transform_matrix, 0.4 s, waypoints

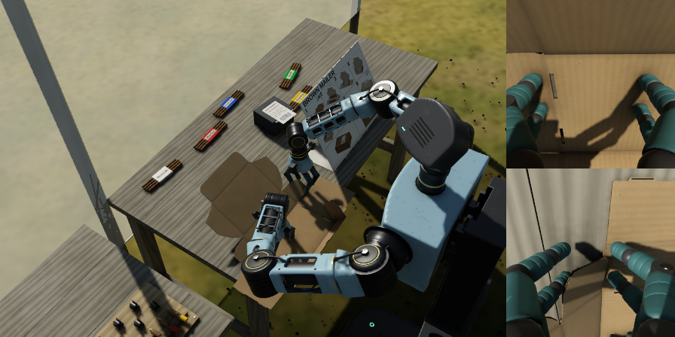R 510 -190 33, -12 1 -99, -99 0 12, 40, tips 19 -28 131, 19 28 131, -19 28 131, -19 -29 131. L 444 70 15, 0 0 -100, -1 -100 0, 100, tips 19 58 131, 19 -58 131, -19 -58 131, -19 58 131. Base. Camera -124 867 1495, 42 -52 -75, -81 -58 -6
right matrix: 0.001 -0.993 -0.118 0.510 -1.000 -0.001 0.008 -0.190 -0.008 0.118 -0.993 0.033; gripper: 0.040; thumb: 0.019 -0.028 0.131; index: 0.019 0.028 0.131; middle: -0.019 0.028 0.131; ring: -0.019 -0.029 0.131
left matrix: 1.000 -0.010 0.004 0.444 -0.010 -1.000 0.000 0.070 0.004 0.000 -1.000 0.015; gripper: 0.100; thumb: 0.019 0.058 0.131; index: 0.019 -0.058 0.131; middle: -0.019 -0.058 0.131; ring: -0.019 0.058 0.131
base: 0.000 0.000 0.000

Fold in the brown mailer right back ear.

right matrix: 0.002 -1.000 -0.023 0.484 -0.988 -0.006 0.152 -0.172 -0.153 0.023 -0.988 0.062; gripper: 0.039; thumb: 0.019 -0.029 0.132; index: 0.019 0.027 0.132; ring: -0.019 -0.027 0.131
left matrix: 1.000 -0.018 0.005 0.443 -0.018 -1.000 -0.001 0.071 0.005 0.000 -1.000 0.005; gripper: 0.097; thumb: 0.019 0.057 0.131; index: 0.019 -0.056 0.132; middle: -0.019 -0.052 0.132; ring: -0.019 0.057 0.132
